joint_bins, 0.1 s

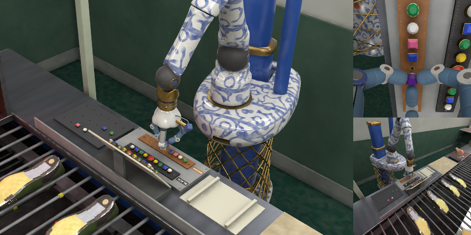R joints -9 19 -29 133 14 31 17, 366 -103 33, -1 -3 -100, 67 -74 1, 15, tips 0 -16 132, 14 8 132, -13 7 132. Torso joints 465. Base. Camera 1563 471 1068, -75 -34 -57, -42 91 2

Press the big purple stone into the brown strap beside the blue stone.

128 128 128 128 128 128 128 1 128 128 128 128 128 128 128 128 128 128 128 128 128
